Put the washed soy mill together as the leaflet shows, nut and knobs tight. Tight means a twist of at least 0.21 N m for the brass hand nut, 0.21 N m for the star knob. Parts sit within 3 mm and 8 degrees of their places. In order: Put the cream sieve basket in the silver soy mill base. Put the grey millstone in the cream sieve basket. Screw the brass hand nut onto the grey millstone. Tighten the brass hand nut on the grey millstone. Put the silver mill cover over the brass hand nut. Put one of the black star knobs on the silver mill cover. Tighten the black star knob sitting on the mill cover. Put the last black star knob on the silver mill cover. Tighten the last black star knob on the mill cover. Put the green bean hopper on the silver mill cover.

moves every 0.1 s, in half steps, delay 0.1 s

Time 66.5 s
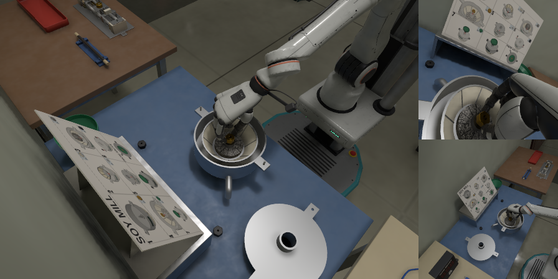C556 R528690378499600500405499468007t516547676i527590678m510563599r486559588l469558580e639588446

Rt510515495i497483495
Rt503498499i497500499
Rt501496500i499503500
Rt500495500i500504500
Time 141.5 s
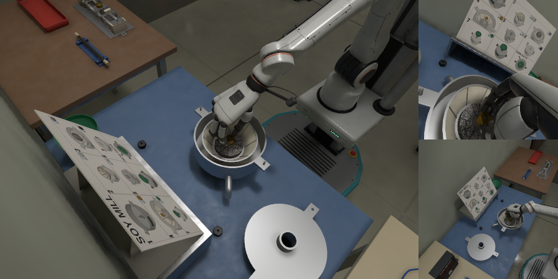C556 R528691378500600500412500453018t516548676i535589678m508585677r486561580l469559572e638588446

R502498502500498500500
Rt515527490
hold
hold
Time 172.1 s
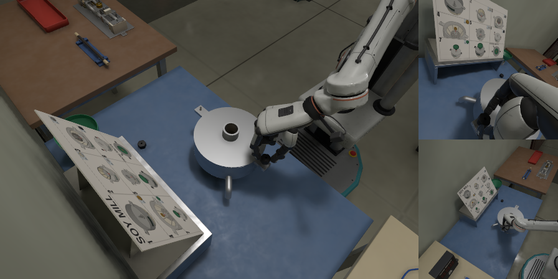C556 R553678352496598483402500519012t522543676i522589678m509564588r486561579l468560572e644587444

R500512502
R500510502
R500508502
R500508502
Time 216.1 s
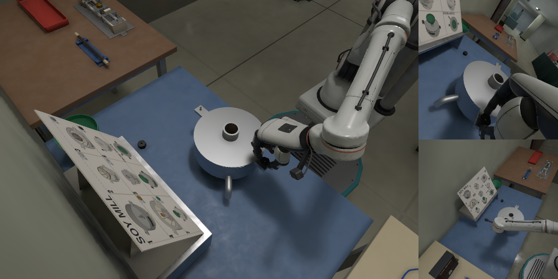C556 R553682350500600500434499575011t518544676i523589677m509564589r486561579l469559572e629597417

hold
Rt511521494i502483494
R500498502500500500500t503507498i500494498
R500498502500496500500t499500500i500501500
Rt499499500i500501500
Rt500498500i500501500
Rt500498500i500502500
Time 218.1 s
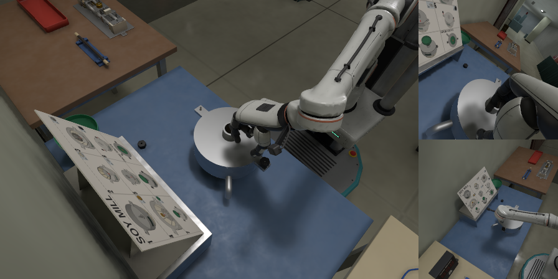C556 R535671358498600498430500571024t521535676i522599678m509562604r486558592l470555584e625596421

R405502542496490506500r500499501
R405502542496490506500
R403502542495488508500
R405502542495490508500
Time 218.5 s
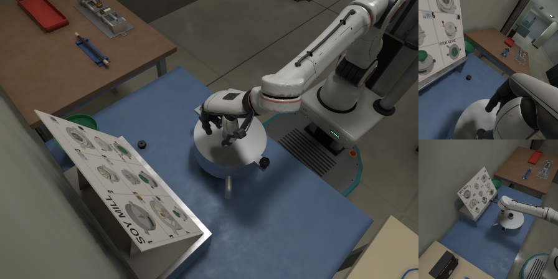C556 R513672366497600495424501565024t521535676i522599678m509562605r486557594l470556584e618598422

R403500542494490506500
R403502542494490506500
R401502542495488508500
R403502542495488508500
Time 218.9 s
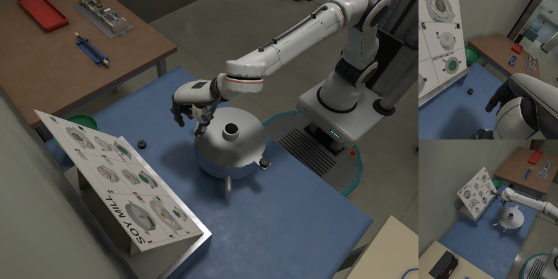C556 R492673374495600492419501559024t521535676i522599678m509562605r486557594l470556585e609602424

R405502540496490506500
R403504542494490506500
R405510540494490506500
R411526538496490506500
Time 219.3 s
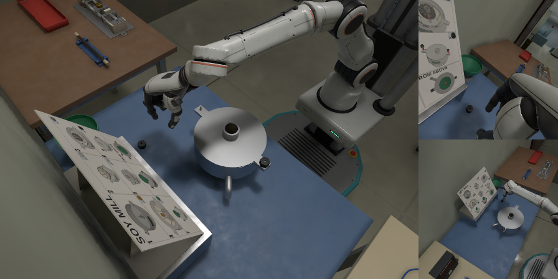C556 R471674382494599488414501552024t521535676i522599678m509562605r486557594l470556585e597609425

R418546535496492506500
R436570528496494506500
R457588517496496506500
R478590507
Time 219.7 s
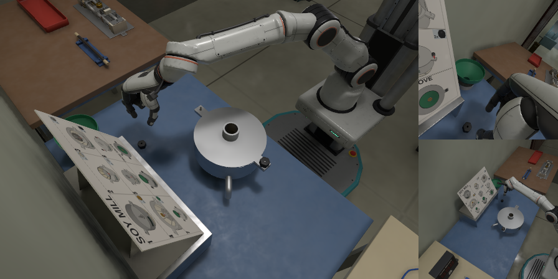C556 R453684389494599485411501546024t521535676i522599678m509562605r486557594l470556585e585620427

R492586503
R500564500
R504544500
R504520498
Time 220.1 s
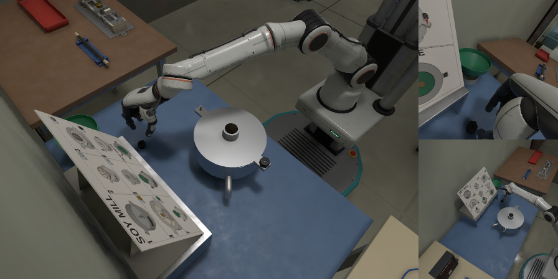C556 R450702390493598484411501545024t521535676i522599678m509562605r486557594l470556585e582624427

hold
R502500500
hold
hold
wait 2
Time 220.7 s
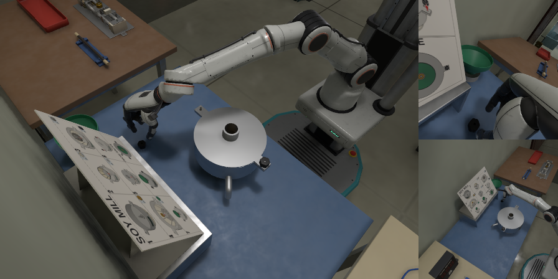C556 R450704389492598484411500545024t521535676i522599678m509562605r486557594l470556585e582624427

R502500498
hold
hold
hold
R500514496500498500500
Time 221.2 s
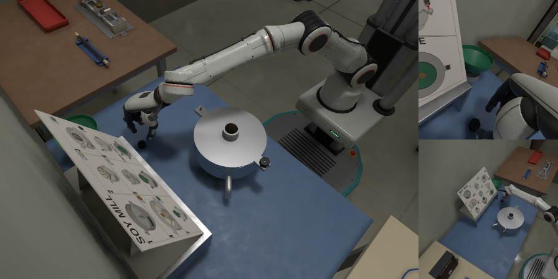C556 R450705389492598484411500545024t521535676i522599678m509562605r486557594l470556585e582624426

R499532492
R499544492
R499542492500500502500
R498534494
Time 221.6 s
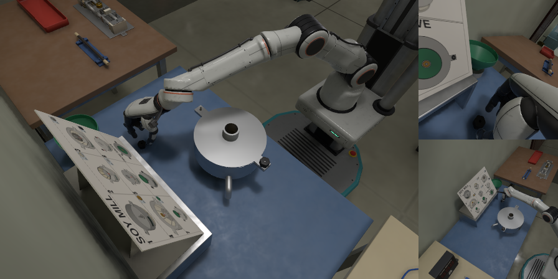C556 R449712388492598484410500545024t521535676i522599678m509562605r486557594l470556585e580626425

R498524496
R500510500
R502502500
hold
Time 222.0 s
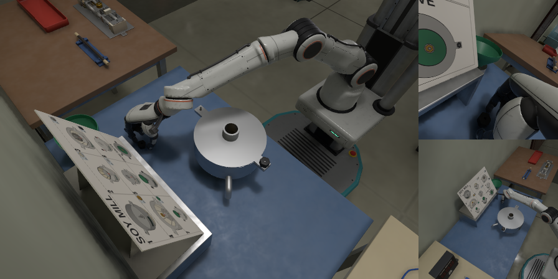C556 R449717387492598484410500544024t521535676i522599678m509562605r486557594l470556585e579629425

hold
Rt501501500i500499500
Rt501507500i500493500
Rt500511500i500489500
Ri500489500
Rt500501500i500498500
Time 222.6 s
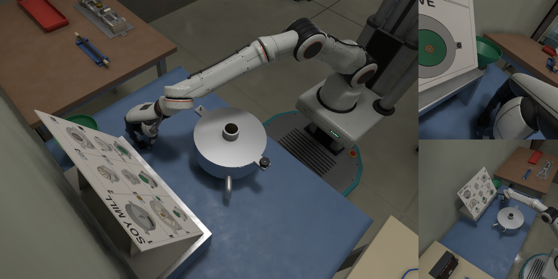C556 R449717387492598484410500545013t521542676i522591678m509562605r486557594l470556585e579629425

Rt501511497i502489496m500500497r500500497l501500498
Rt502521493i503479492m500499495r500500496l501501496
Rt503526491i504475491r500500496
Rm500500495r500500496l501501496
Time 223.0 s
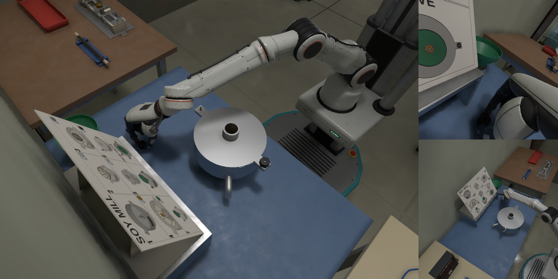C556 R449717387492598484410500545010t521544676i522589677m509561602r486557591l470556582e579629425

Rt503526492i504475492m500500495r500500496l501501497
Rr500500496l501501497
Ri504475491m500500496r500501496l500501497
Rm500500496r499501496l500500497
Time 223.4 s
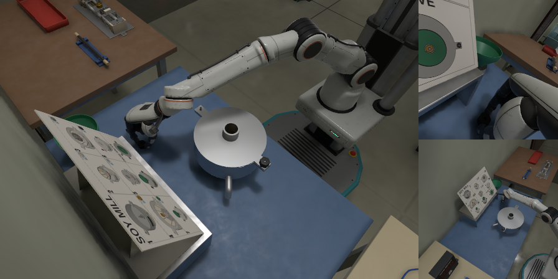C556 R449717387492598484410500545009t522544676i522589678m509561597r486557586l470557578e579629425

R502494502m500500496r499501496l500501497
R508474507m500500496r499501496l500501497
R515450511
R529428524500498500500m500501497r500502498l500501498
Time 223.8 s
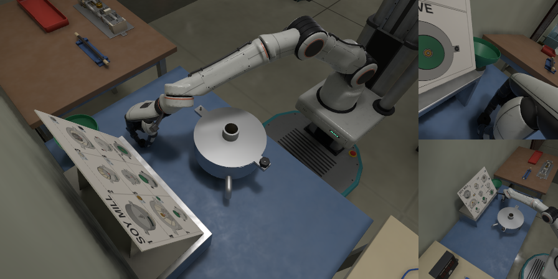C556 R450713387491598484410499545010t521544676i522589677m510562592r486558581l469559574e580627425

R542418539500496500500
R549410545500496500500m499502498r500502499
R553414544500496498500
R562420538502496498500
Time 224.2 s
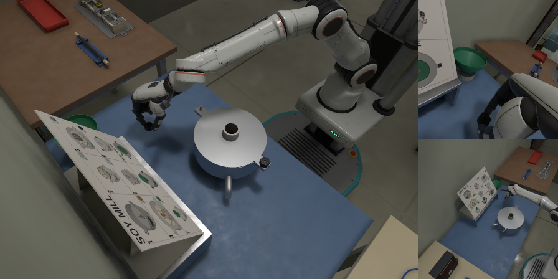C556 R458696395491598484410499543010t521544676i522589677m509563589r486560580l469560572e589613431

R574426535502494498500
R584438528
R595448522500496496500
R601464513500496496500
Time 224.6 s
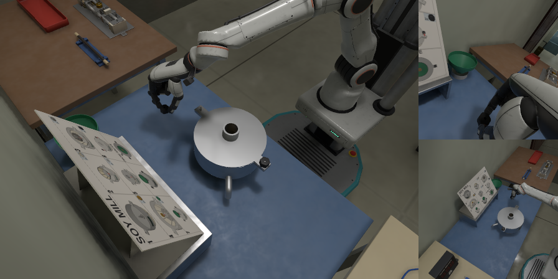C556 R477680403491598484408498539011t521544676i522589677m509564588r486560580l469560572e611597439

R604474505500496496500
R600482502502496496500
R586486502502496498500
R564490500500496496500
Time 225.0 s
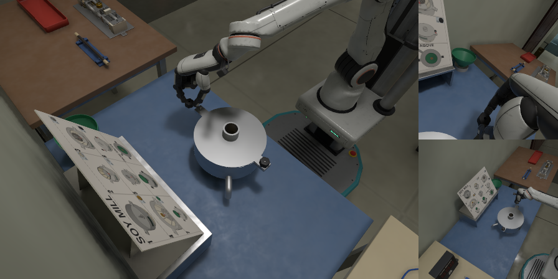C556 R496676404491598484407498537011t521544676i522589677m509564588r486560580l469560572e625591443

R540494501
R518498501
hold
hold
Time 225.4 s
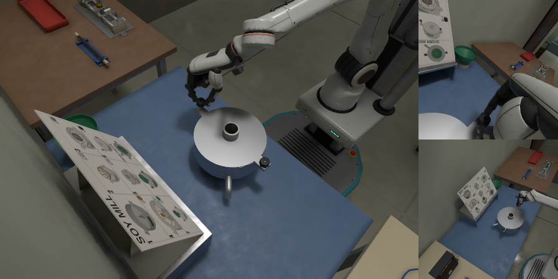C556 R503675404493598484407499536011t522544676i522589677m509564588r486560580l469560572e633588446

R502500500
hold
R502502500
R502508500
R502510500
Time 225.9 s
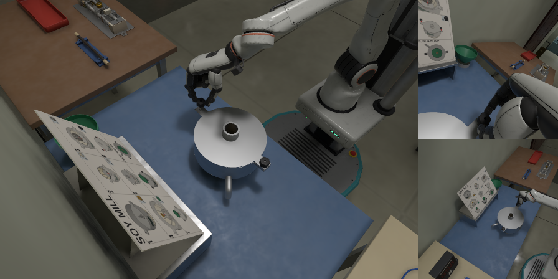C556 R503676404493598484407500536011t522544676i522589677m509564588r486560580l469560572e633588446

R502510500
R500508500
R500508500
R502508502
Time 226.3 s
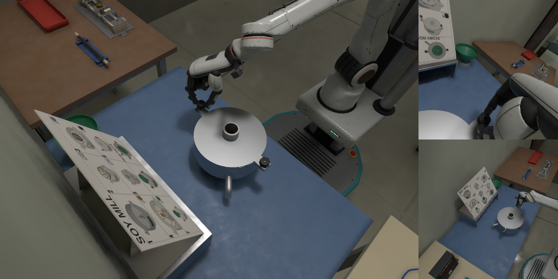C556 R503678404493598484407500536011t522544676i522589677m509564588r486560580l469560572e632589445

R502510502
R502510502
R500508500
R500508500
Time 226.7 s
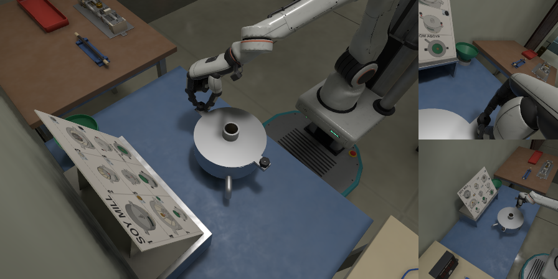C556 R503681404493598484407500536011t522544676i522589677m509564588r486560580l469560572e632589445

R502508500
hold
hold
R502502502500496500500t502520494i503481494
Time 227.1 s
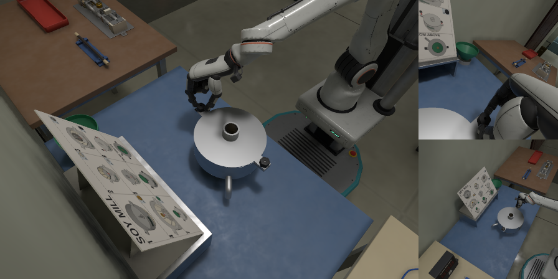C556 R503682404493598484407500536011t521544676i522589677m509564588r486560580l469560572e631589445

R500502502500494500500t501507498i501494498
R500502502500496500500t500499500i500501500
Ri500501500
Rt500498500i500502500
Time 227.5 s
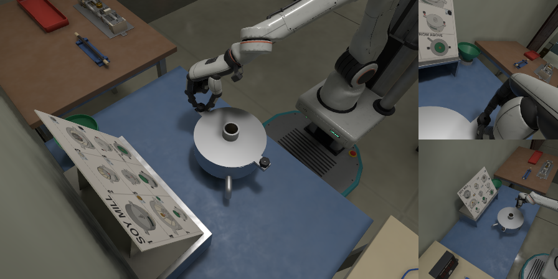C556 R503682404494598483406500533013t522543676i522590677m509564588r486560580l469560572e631589445

Rt500498500i500502500
Rt500498500i500503500
R502498500i500501500
Rt500498500i500501500m500499502r500499502l500499502
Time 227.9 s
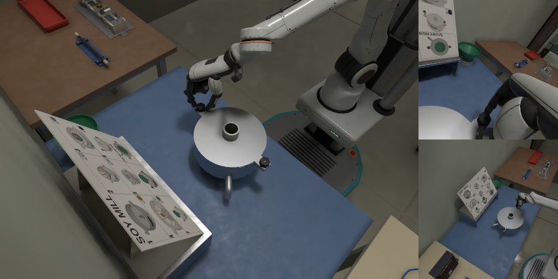C556 R503682404494598484406500533017t522540676i522593677m509564588r486560580l469560572e631589445

Ri500501500m500499508r500496504l500500504
R500498500504500498500t500498500m500497508r500498508l500498505
R500498498510500497500i500502500m500499511r500499506l501497508
R500496494514502495500i499501500m500501506r500500504
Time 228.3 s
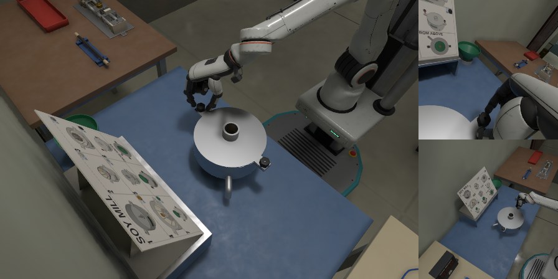C556 R503682404494599486406500533018t522538676i522595678m509561596r486557586l469558577e631589445

R499496492518504493500m500501506r500500503l500500504
R498496494516504493500r500500503l501500503
R500498496512502495500m500500503r500500503
R500498498508502499500m500500503r500500503
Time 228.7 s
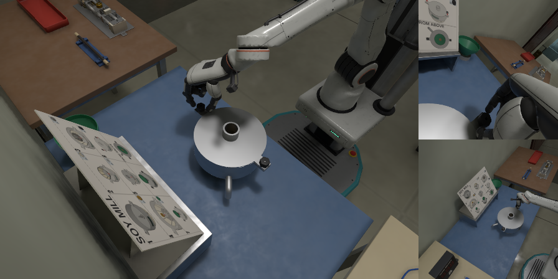C556 R503682403499600497407500536019t522538676i521596678m509562603r486558590l469556583e627590442

Rr500500503l501499501
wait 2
Rt500503500i500497500
hold
Ri500496500
